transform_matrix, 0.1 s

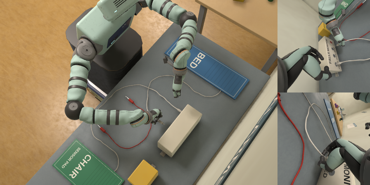R 598 -225 839, 37 0 -93, -1 100 0, 0, tips 15 30 90, 16 44 92, 6 36 55. L 612 -85 985, 18 9 -98, -45 90 0, 14, tips 14 -21 90, 14 -59 91, 5 -36 62. Base. Camera 882 -588 2280, -30 27 -92, 77 64 -6
right matrix: -0.930 -0.009 0.369 0.598 -0.008 1.000 0.004 -0.225 -0.369 0.001 -0.930 0.839; gripper: 0.000; thumb: 0.015 0.030 0.090; index: 0.016 0.044 0.092; middle: 0.006 0.036 0.055
left matrix: -0.877 -0.446 0.176 0.612 -0.437 0.895 0.090 -0.085 -0.198 0.002 -0.980 0.985; gripper: 0.014; thumb: 0.014 -0.021 0.090; index: 0.014 -0.059 0.091; middle: 0.005 -0.036 0.062
base: 0.000 0.000 0.000

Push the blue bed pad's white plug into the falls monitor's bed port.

right matrix: -0.931 -0.010 0.365 0.599 -0.011 1.000 -0.001 -0.226 -0.365 -0.005 -0.931 0.839; thumb: 0.015 0.036 0.088; index: 0.017 0.039 0.089; middle: 0.006 0.037 0.053
left matrix: -0.877 -0.446 0.177 0.612 -0.437 0.895 0.089 -0.085 -0.198 0.001 -0.980 0.985; middle: 0.006 -0.036 0.062
